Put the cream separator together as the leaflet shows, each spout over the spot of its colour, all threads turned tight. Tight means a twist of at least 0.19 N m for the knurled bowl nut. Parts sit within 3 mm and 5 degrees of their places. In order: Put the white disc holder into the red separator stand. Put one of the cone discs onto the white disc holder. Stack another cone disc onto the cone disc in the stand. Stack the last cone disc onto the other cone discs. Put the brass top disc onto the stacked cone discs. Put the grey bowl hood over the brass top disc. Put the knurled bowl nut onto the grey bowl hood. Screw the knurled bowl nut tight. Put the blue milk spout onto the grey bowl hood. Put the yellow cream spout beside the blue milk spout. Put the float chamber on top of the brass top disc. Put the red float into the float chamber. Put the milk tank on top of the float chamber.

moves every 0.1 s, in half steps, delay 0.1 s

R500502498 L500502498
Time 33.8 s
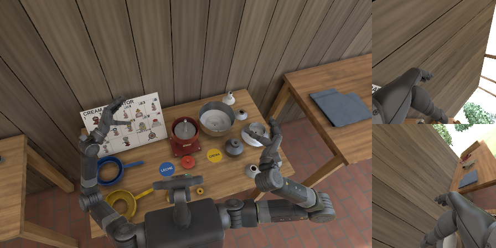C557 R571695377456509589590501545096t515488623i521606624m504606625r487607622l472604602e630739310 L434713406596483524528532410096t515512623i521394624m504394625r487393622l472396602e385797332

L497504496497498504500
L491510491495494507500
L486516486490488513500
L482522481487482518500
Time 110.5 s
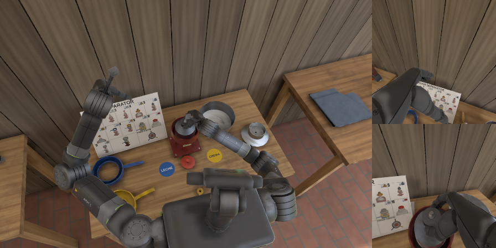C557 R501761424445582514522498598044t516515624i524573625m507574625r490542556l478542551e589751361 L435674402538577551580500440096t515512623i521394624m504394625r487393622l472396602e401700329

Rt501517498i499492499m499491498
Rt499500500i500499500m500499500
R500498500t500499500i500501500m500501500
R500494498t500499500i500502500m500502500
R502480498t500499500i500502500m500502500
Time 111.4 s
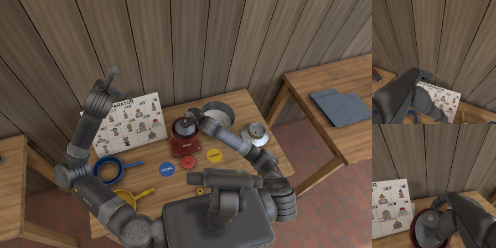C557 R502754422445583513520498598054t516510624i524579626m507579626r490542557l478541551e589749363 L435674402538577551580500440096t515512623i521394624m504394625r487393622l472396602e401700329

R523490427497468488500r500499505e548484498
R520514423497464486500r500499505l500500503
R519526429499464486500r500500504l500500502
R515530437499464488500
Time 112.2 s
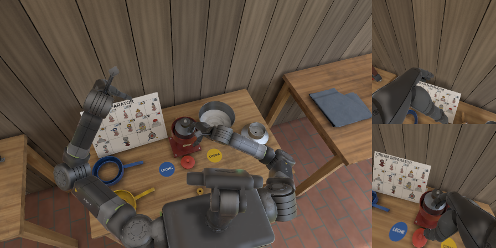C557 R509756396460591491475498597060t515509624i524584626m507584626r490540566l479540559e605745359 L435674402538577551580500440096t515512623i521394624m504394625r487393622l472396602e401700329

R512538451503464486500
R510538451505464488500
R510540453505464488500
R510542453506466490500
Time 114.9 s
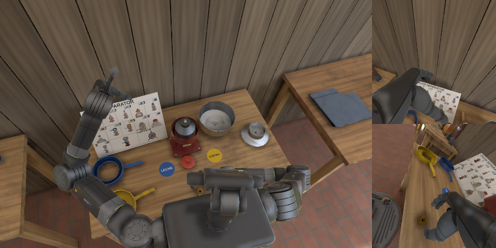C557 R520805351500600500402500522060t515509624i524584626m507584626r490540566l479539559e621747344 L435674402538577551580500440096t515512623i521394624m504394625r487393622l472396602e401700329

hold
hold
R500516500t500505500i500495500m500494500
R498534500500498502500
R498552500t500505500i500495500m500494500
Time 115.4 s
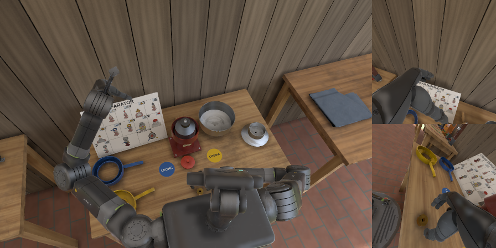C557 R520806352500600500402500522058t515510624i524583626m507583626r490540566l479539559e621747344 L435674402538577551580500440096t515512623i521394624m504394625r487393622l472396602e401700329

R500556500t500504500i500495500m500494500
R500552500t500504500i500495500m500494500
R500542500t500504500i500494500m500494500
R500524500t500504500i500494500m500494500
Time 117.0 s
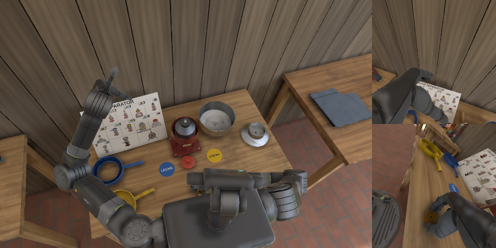C557 R520819352500600500402500521028t515522624i524566626m506565625r490540561l479540555e619751341 L435674402538577551580500440096t515512623i521394624m504394625r487393622l472396602e401700329

R500490502l500500498
R500472504r500501497l500500498
R497448514500498500500
R491428528500494498500m500493498l500501498
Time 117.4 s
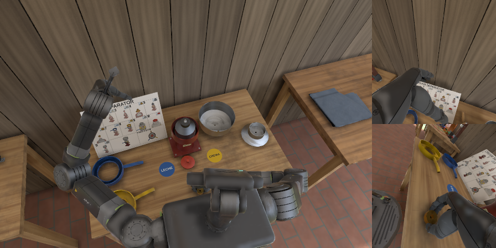C557 R520814353500600500402500521028t515522624i524566626m506564625r490541558l479540553e620749343 L435674402538577551580500440096t515512623i521394624m504394625r487393622l472396602e401700329

R488414543500490498500r500501499
R486408551500488500500
R484406553500486500500
R484404555500484500500r499501499l500501500
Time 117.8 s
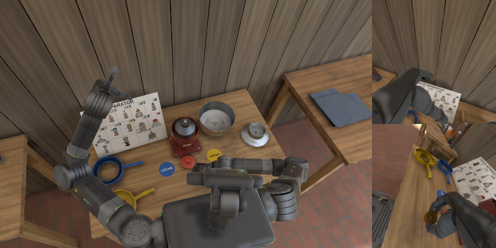C557 R517795363500600500401500512028t515522624i524566626m507565626r490541557l478541551e618741354 L435674402538577551580500440096t515512623i521394624m504394625r487393622l472396602e401700329

R483404557500482500500
R483404559500482500500e481442557
R483406559498482500500
R483408561498482500500
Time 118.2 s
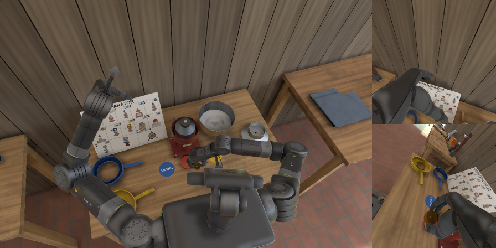C557 R514777373500600500400500501028t515522624i524566626m507565626r490542556l478542551e615732363 L435674402538577551580500440096t515512623i521394624m504394625r487393622l472396602e401700329

R481414565500480500500
R479420571500480500500
R478428579500482500500
R474438587500484500500
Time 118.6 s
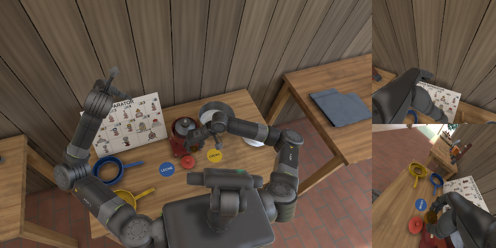C557 R510760388500600500401500487028t515522624i524566626m507565626r490542556l478542551e608723373 L435674402538577551580500440096t515512623i521394624m504394625r487393622l472396602e401700329

R472454595500484500500
R471468601500484500500
R473480599500486500500
R474488595502488500500
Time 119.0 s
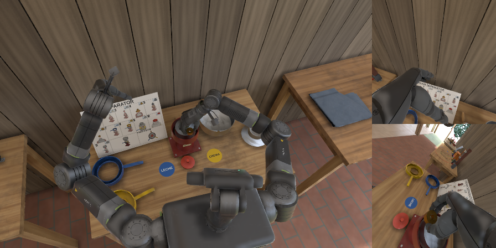C557 R504751408500600499403500475028t515522624i524566626m507565626r490542556l478542551e594717380 L435674402538577551580500440096t515512623i521394624m504394625r487393622l472396602e401700329

R480496577502492500500
R485504557502494500500
R492508534
hold
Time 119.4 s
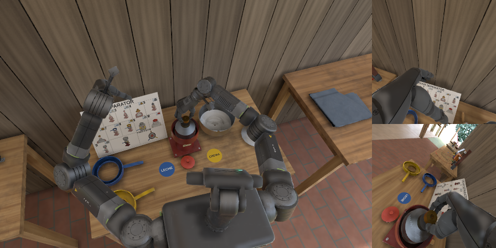C557 R499750423500600499405500469028t515522624i524566626m507565626r490542556l478542551e579713383 L434675402538577551580500440096t515512623i521394624m504394625r487393622l472396602e401700329

hold
hold
hold
hold
hold
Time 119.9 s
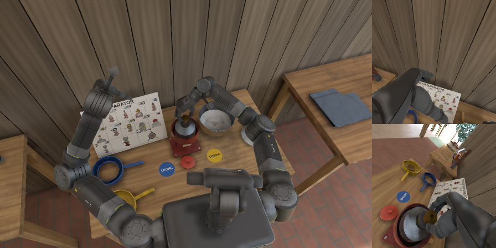C557 R499751424500600500405500470028t515522624i524566626m507565626r490542556l478542551e577713384 L435675402538577551580500440096t515512623i521394624m504394625r487393622l472396602e401700329

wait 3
R502502498
R502506498
R502510498
R502512500
R502512500
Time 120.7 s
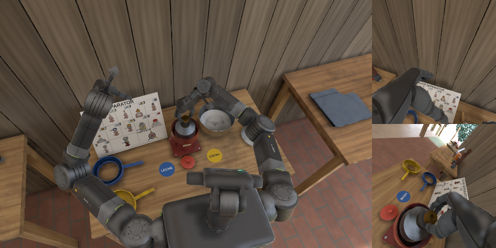C557 R499752424500600500405500470028t515522624i524566626m507565626r490542556l478542551e577713383 L435675402538577551580500440096t515512623i521394624m504394625r487393622l472396602e401700329

R500512498
R500512496
R502512498e504500500
R502508498
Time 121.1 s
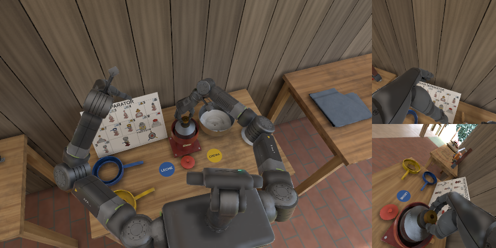C557 R499754424500600500405500470028t515522624i524566626m507565626r490542556l478542551e577714383 L434675402538577551580500440096t515512623i521394624m504394625r487393622l472396602e401700329

hold
R502500498
hold
hold
hold
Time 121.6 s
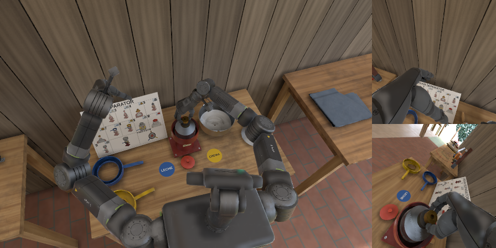C557 R499754424500600500405500470028t515522624i524566626m507565626r490542556l478542551e577714383 L434675402538577551580500440096t515512623i521394624m504394625r487393622l472396602e401700329

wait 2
R502500498500520502500
R502500498500542502500
R504500500500568500500
R504500500500586500500t503515497r500501499
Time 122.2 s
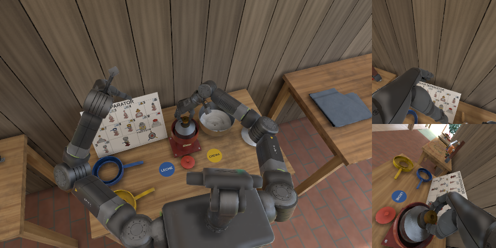C557 R499754424500600500401500489028t514522624i524566626m507565626r490542556l478542551e581715383 L435675402538577551580500440096t515512623i521394624m504394625r487393622l472396602e401700329

R504502500500594500500e547512488
R504500500500592500500e526518489
R502500498500582500500
R502500498500566502500
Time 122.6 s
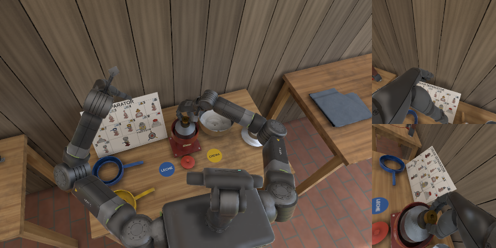C557 R499754424500600500417500556028t514522624i524566626m507565626r490543556l478542551e591718380 L435674402538577551580500440096t515512623i521394624m504394625r487393622l472396602e401700329

R502500498500540500500
R502500498500516500500t504515497m499492497
hold
hold
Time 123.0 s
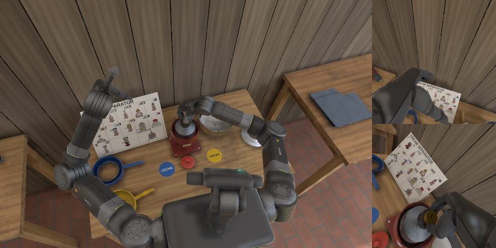C557 R500754425499600500428499570028t515522624i524566626m506565626r490543556l478542551e590719380 L435675402538577551580500440096t515512623i521394624m504394625r487393622l472396602e401700329

Rt502509499i499496499m500496499
Rt500501500i500499500m501500500
Rt499499500i500501500m500501500
R500502498t499499500i500501500m500502500
Rt500498500i500502500m500502500
Rt500498500i500503500m500503500
Rt500493499i500509499m500510499r500499502l500499501
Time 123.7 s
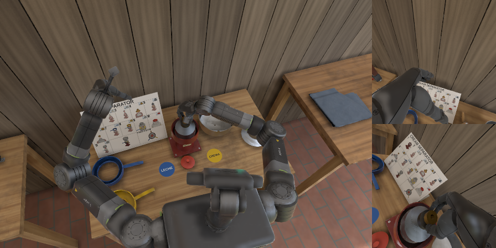C557 R499754424499600500428500570034t514519625i524569626m507567626r490543556l478542551e590719380 L435674402538577551580500440096t515512623i521394624m504394625r487393622l472396602e401700329

Rt500495499r500498506l501498505
R502500498t501499500i500505500r500499505l500499503
Rt501502500m500502500r500499503l501498505
R490500496500498498500r500500502l500500503
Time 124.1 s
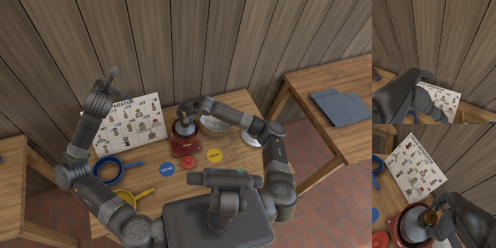C557 R499755424499600500428500570047t515515624i524577625m507577625r490541561l478541555e590719380 L435674402538577551580500440096t515512623i521394624m504394625r487393622l472396602e401700329

R466502496500492498500r500500502l500500502
R448502500500486498500t500501500r500500502l500500502
R451502512500484500500r500500502
R463500526502484502500t500508500r500500502
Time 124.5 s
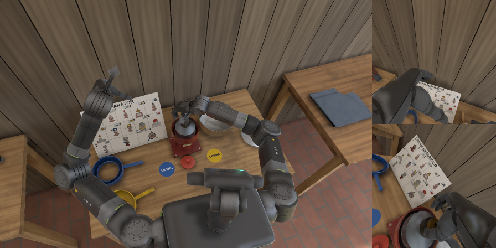C557 R492755424501600499424501565052t516510624i524577626m507577625r490541563l478540558e585718381 L435674402538577551580500440096t515512623i521394624m504394625r487393622l472396602e401700329

R484500539502484502500t498510500r500500502
R508500542502484500500t495509500l501500501
R532502535500484500500t493505500r500499501
R545504518500484500500t491500500
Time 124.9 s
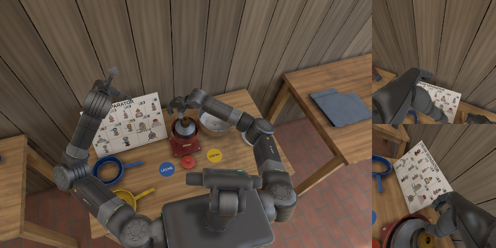C557 R489754431501600500417500556039t520523624i524577626m507577625r490541565l479540559e578717382 L434675402538577551580500440096t515512623i521394624m504394625r487393622l472396602e401700329

R550504496500484500500t492495500
R541504472500484500500t495491500
R526504455500484500500t499489501
R504504450500484500500t503489501e522502497
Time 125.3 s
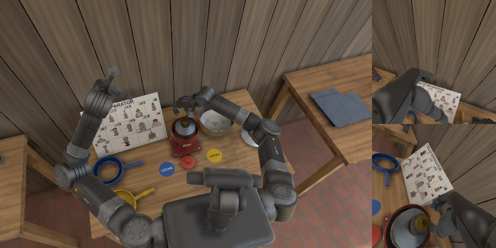C557 R497755428501600500411500545040t507521623i524577626m507577625r490540566l479540560e586718381 L435675402538577551580500440096t515512623i521394624m504394625r487393622l472396602e401700329

R478502453498484500500t507492501
R460502468498484500500t509497501
R451502486500484500500t510503501
R456502508500484502500t508509500
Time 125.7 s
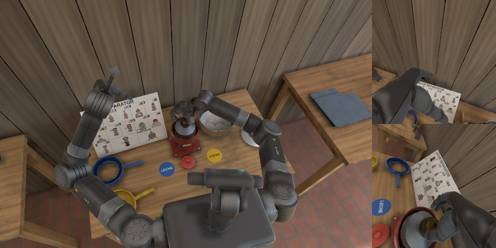C557 R492755422501600500406501534057t516505625i524576626m507577625r490540566l479540560e583718382 L435674402538577551580500440096t515512623i521394624m504394625r487393622l472396602e401700329

R471500529500484502500t503513500
R494500540500484500500t498513499
R516500541502484500500t495510499
R535504530502484500500t493503500
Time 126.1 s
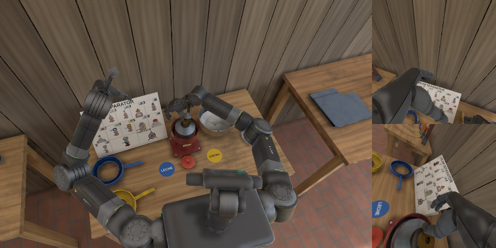C557 R487755427501600500403501524040t524521624i524577626m507577625r490540566l479540560e576717382 L434674402538577551580500440096t515512623i521394624m504394625r487393622l472396602e401700329

R548506510500484500500t491497501
R551506488500484500500t491491501
R543506466500484500500t494485502
R524506453498484500500t500482503
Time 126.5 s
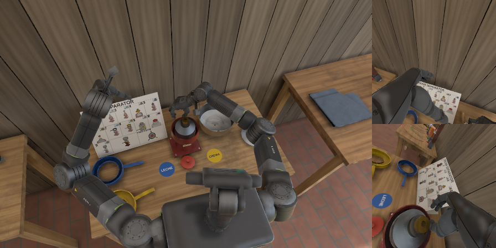C557 R495755428501600501401500512035t506527622i524576626m507577625r490540566l479540560e582718382 L434675403538577551580500440096t515512623i521394624m504394625r487393622l472396602e401700329

R500504446498484500500t506485502
R476504453498484500500t510493501
R459502472500484500500t511500501
R454502494500484500500t509506501
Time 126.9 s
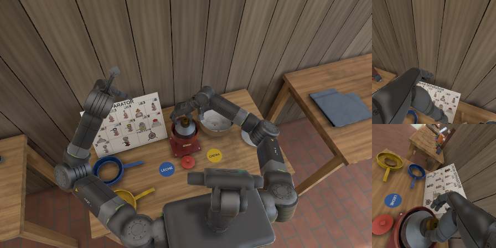C557 R494756420501600500400501502056t512506624i524576626m507577625r490540566l479540560e583719381 L435674402538577551580500440096t515512623i521394624m504394625r487393622l472396602e401700329

R461500516500484500500t504511500
R477502531500484502500t498515500
R500502542500484502500t495513500
R524502541502484500500t490509500
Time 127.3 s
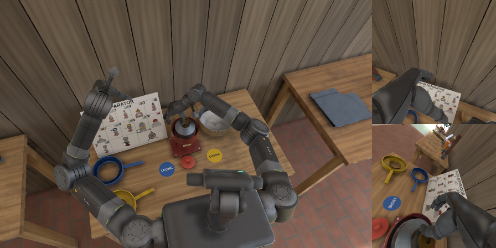C557 R487756422500600499400500491045t528517624i524576626m507577625r490540566l479540560e572718382 L434674402538577551580500440096t515512623i521394624m504394625r487393622l472396602e401700329

R543504526502484500500t490500500
R552506506500484500500t488493501e528496503
R553506482500484500500t491487502
R549506472500484498500t496481503
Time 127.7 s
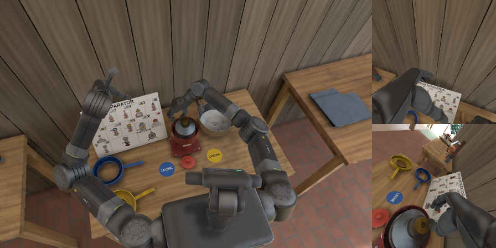C557 R494755426500600501402500479031t506530622i524576626m507577625r490540566l479540560e574716383 L434675402538577551580500440096t515512623i521394624m504394625r487393622l472396602e401700329

R541506480498482500500t503482502
R526502491498486500500t508489501
R512500499t507498500
R504500500t505503500
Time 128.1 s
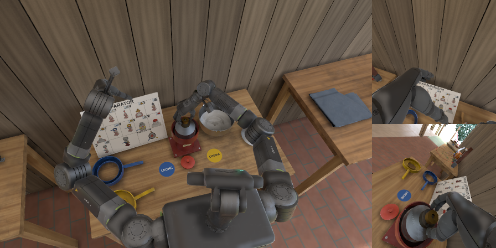C557 R500756424500600500405501470050t510512624i524576626m507577625r490540566l479540560e577717383 L435674402538577551580500440096t515512623i521394624m504394625r487393622l472396602e401700329

Rt504505500
hold
Rt501502500
hold
R500502496
R489502480500500502500
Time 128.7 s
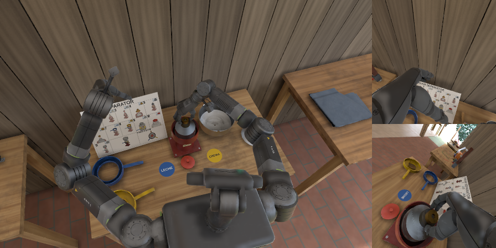C557 R500756424501600500405501470045t515517624i524576626m507577625r490540566l479540560e577716383 L435674402538577551580500440096t515512623i521394624m504394625r487393622l472396602e401700329

R476500461
R462498460
R455500472
R452500494t499508500
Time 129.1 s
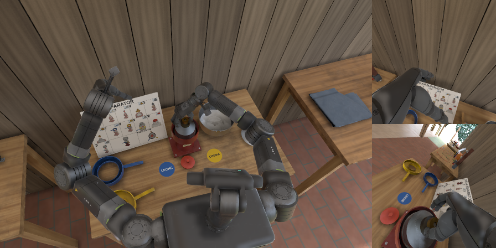C557 R495756418500600500405500470053t517509625i524576626m507577625r490540566l479540560e576718382 L435674402538577551580500440096t515512623i521394624m504394625r487393622l472396602e401700329

R457500520t495511500
R476500539t492511499
R498502550t490508500
R526504543t489500500
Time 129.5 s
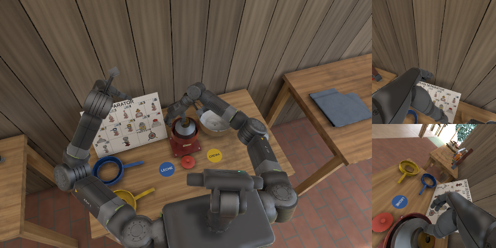C557 R487756420500600500405500470039t522523624i524576626m507577625r490540566l479540560e568716382 L434674402538577551580500440096t515512623i521394624m504394625r487393622l472396602e401700329

R543504526t491495500
R552504502t493491500
R549504480t499488501
R539502482t503489501
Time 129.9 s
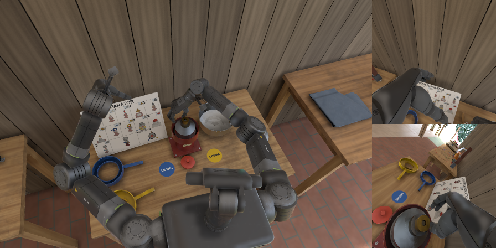C557 R494756425500600500405500470038t505524623i524576626m507577625r490540566l479540560e573717383 L434675402538577551580500440096t515512623i521394624m504394625r487393622l472396602e401700329

R530502491t507493501
R518500499t507498501
Rt505501501e508494502
Rt504503500
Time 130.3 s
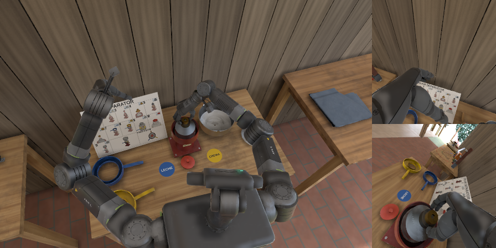C557 R500756424500600500405500470047t511515624i524576626m507577625r490540566l479540560e577718382 L435674402538577551580500440096t515512623i521394624m504394625r487393622l472396602e401700329

hold
hold
Rt500504500i500494500m500495500
R500500500500502500500t500504500
Rt500504500i500494500m500495500
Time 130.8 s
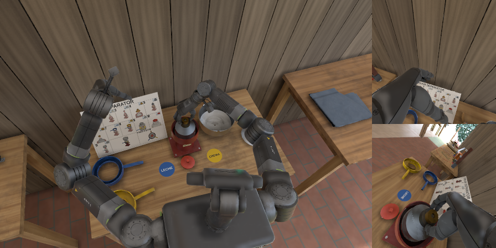C557 R500756424500600500405500470040t515519624i524573626m507574625r490540566l479540560e577717383 L435674402538577551580500440096t515512623i521394624m504394625r487393622l472396602e401700329

R502500498500502500500t500504500i500494500m500495500
R502500498500502500500i500494500m500495500
R502502498500506500500t500503500i499499499m500495500
R502502498500514500500t500505499i499495499m500497499
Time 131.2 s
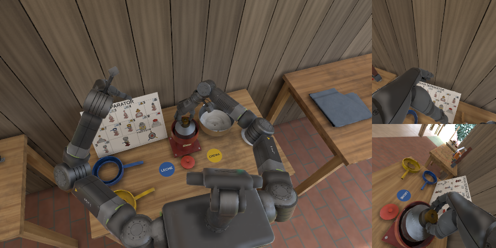C557 R499756424500600500404500472032t515522624i524569626m507569626r490540566l479540560e578717382 L434675402538577551580500440096t515512623i521394624m504394625r487393622l472396602e401700329

R504502498500526500500t501518496i498489497m499492497r500500498l500500498
R504502500500548500500t503529490i498484495m499487494r500500497
R502502500500566500500t504524493i498486496m499489496r500500497l501500497
R502500500502578500500t504526491i498485495m500488495r500500497
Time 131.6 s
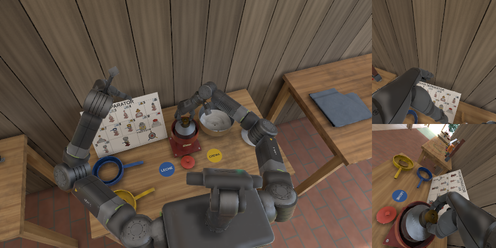C557 R500756424500600499400500491028t514525624i524567625m506567625r490540564l479540558e583718382 L434675402538577551580500440096t515512623i521394624m504394625r487393622l472396602e401700329

R502500498500584500500t504528491i497484495r500500497l501500498
R502500498500590502500r500500497l500500498
R500500498500590502500t504530489i497482494m499486494r500500497l500500498
R500500498500588500500l500500498
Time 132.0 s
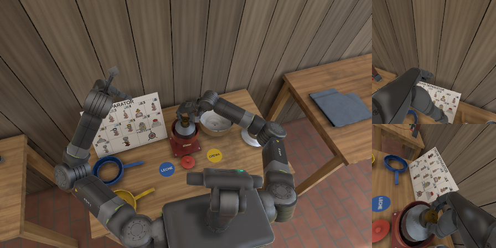C557 R500756424500600500412500547027t514525624i524568625m506567625r490540561l479540555e591720380 L435675402538577551580500440096t515512623i521394624m504394625r487393622l472396602e401700329

R500500500500588500500r500501497l500501498
R500500500500588500500t505530489l500501498e456504506
R500500500500588500500
R500500500500590500500
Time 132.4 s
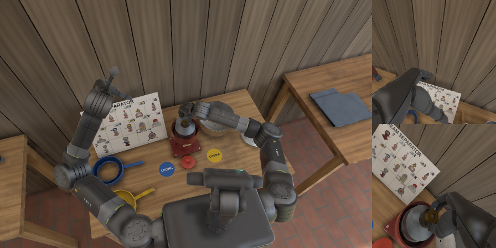C557 R500756424500600500456500590027t514525624i524567625m505567624r490541558l479541553e586721380 L435674402538577551580500440096t515512623i521394624m504394625r487393622l472396602e401700329

R500500500500590500500r500501499l500501499
R500500502500590498500e418498500
R500500500500588498500e418482502
R500500500500588498500t505531488m501487495r499502499e422460506
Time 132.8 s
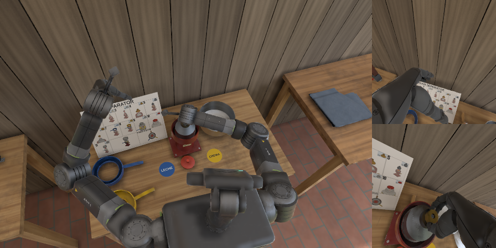C557 R500756424499600500518500598027t514525624i524567625m505567624r490541556l478542551e572723381 L435674402538577551580500440096t515512623i521394624m504394625r487393622l472396602e401700329

R500500500500588500500e426444507
R502500500500588500500e424440503
R502500500498584500500e428440497
R502498502498566500500e440448495
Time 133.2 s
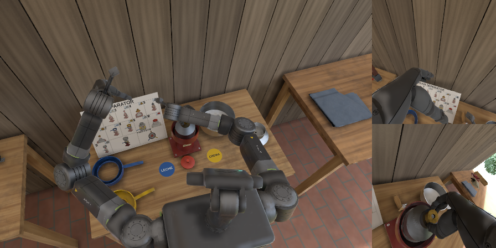C557 R500756424500600501577500563027t513525624i524567625m506567625r490543556l478542551e553710381 L434674402538577551580500440096t515512623i521394624m504394625r487393622l472396602e401700329

R502498502500544500500e456462496
R502498502500532500500t508531489e470474493
R502498500498530500500e472476491
R502498502498530502500
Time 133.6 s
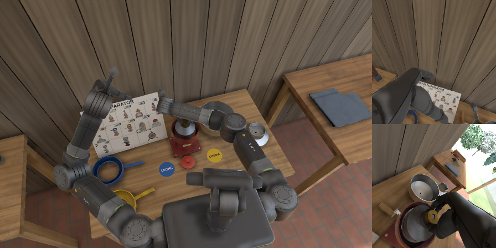C557 R500756424500600501593500536027t513525624i524566625m506567625r490543556l478542551e545704380 L434674402538577551580500440096t515512623i521394624m504394625r487393622l472396602e401700329

R502498502500528502500e472482493
R502498502500518500500
hold
Rt510531488
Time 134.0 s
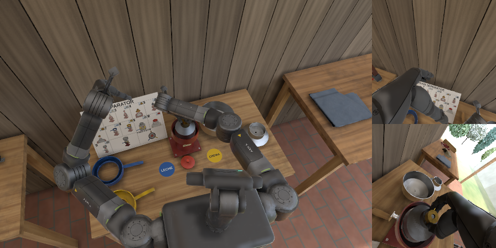C557 R500756424500600501598500522027t512525624i524566625m506567625r490543556l478542551e542703379 L434675402538577551580500440096t515512623i521394624m504394625r487393622l472396602e401700329

R502498500
hold
R502500500500500500500
hold
hold
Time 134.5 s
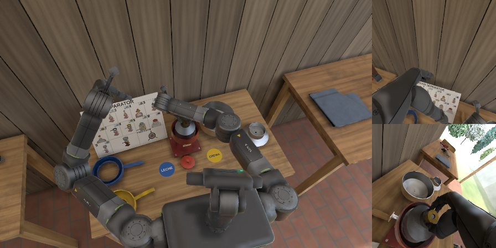C557 R500756424501600501598499521027t512525624i525566625m506567625r490543556l478542551e542703379 L434674402538577551580500440096t515512623i521394624m504394625r487393622l472396602e401700329

Rt511531488m499486494
R502500500500500500500
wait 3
R502500500498500502500t509523493i497487496m500490496
R502498502496498504500t503507499i499496499m500497499
